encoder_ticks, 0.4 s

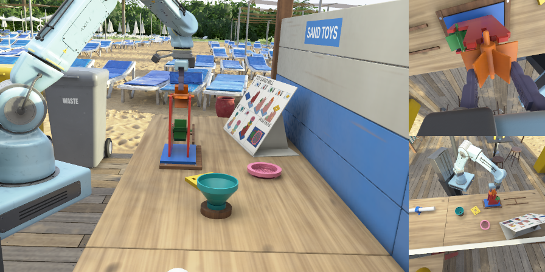R joints 33 33 26 88 -36 73 39, 584 -147 266, 1 -1 -100, -88 -47 0, 43. Torso joints 542. Base. Camera -527 -778 439, 87 42 -27, 44 -89 4
2419,2422,2344,3052,1635,2880,2488,43,542,0,0,2048

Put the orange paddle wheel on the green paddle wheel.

2413,2445,2334,3087,1645,2812,2523,33,542,0,0,2048
